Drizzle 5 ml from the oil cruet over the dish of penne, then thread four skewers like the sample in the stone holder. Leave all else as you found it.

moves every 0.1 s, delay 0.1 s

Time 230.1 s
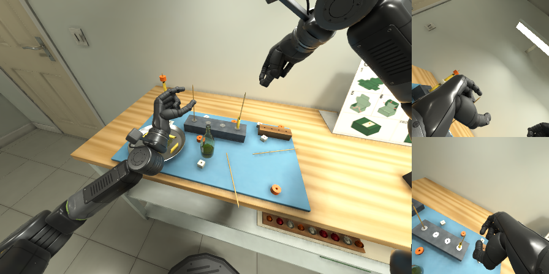C544 R544541352474596505521501598006t518532607i518562608m506544574r490540566l479539560e612535294 L488550349581473552558534426026t515484624i515428626m507457574r490460566l479461560e406602266 E492535

L503486492511513510500t500491500i500506500
L503489492510513511500t500490500i500504500
L502492491509512512500t500493498i501511497m500500499r500500499l500500499
L502495490508512513500t499500500i500501500m499500500r500500501l500501500
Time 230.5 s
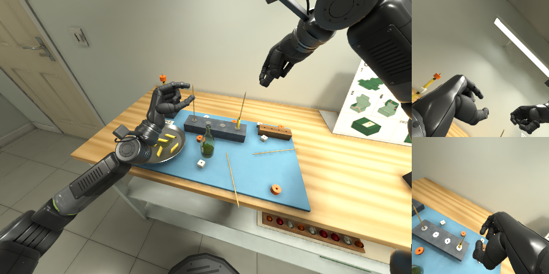C544 R544541352474596505521501598006t518532607i518562608m506544574r490540566l479539560e612535294 L491545345593480532537552423011t515472624i516436626m507457574r490460566l479461560e402599266 E492535

L502498490507512513500t500499500i500501500r500500501
L501501491506512514500t501486496i502511496m500500498r500500498l500500499
L501504491505511515500t500499500i499497500m501500500r500500499l500499500
L500505492504510517500t500501501
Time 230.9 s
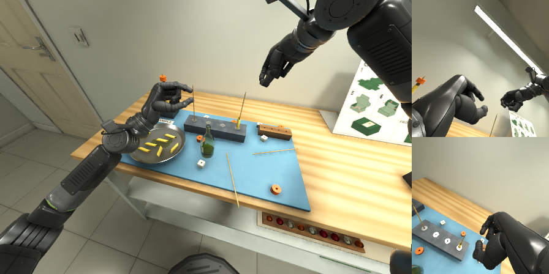C544 R544541352474597505521501598006t518532607i518562608m506544574r490540566l479539560e612535294 L492546341599497515513564425000t516465622i517446623m506457573r490460565l478461559e402600265 E492535

L499505492504509518500m500500501r500500501l501500501
L497506493503508518500
L496508493502507518500
L494509494501506518500
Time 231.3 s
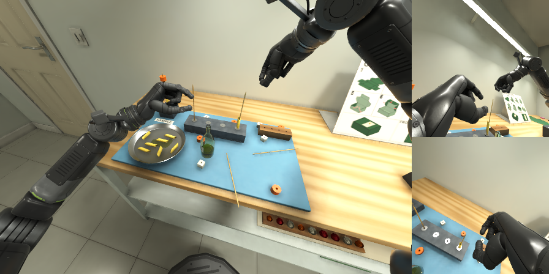C544 R544541352474597505521501598006t518532607i518562608m506544574r490540566l479539560e612535294 L491550338597522503487568428008t515470624i515437625m506457574r490460566l479461560e398594266 E492535

L492509495500504519500
L491509496499503519500
L490510498499502520500
L490511498498500520500e488469502
